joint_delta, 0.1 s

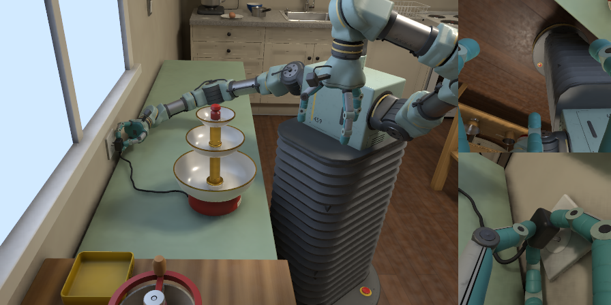R joints 45 62 -52 56 -19 59 144, 636 -460 84, 79 62 0, 62 -79 4, 26, tips 0 -7 145, 26 13 146, -25 12 146. L joints 142 40 -105 91 -103 138 -62, 413 239 382, 0 0 -100, 48 -88 0, 124, tips 0 70 146, 61 -35 147, -61 -35 146. Torso joints 260. Base. Camera 1057 697 733, -53 -68 -50, -80 60 3

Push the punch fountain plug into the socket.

R444520545593578351512485t500509495i484494494m518495493 L499499500499500500499501t500500500i500500500m499500500 B500500500
